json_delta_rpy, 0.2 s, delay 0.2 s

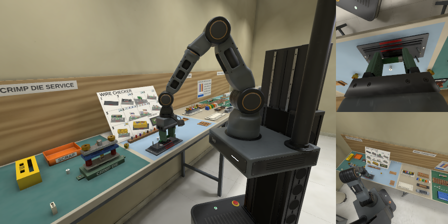R 407 -92 57, 1 0 -100, 81 59 1, 49. Base. Camera 539 588 366, -19 -95 -26, -98 21 -3

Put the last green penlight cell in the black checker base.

{"arm": {"position": {"x": -1.1, "y": -0.2, "z": -6.2}, "grip": 0.47}}
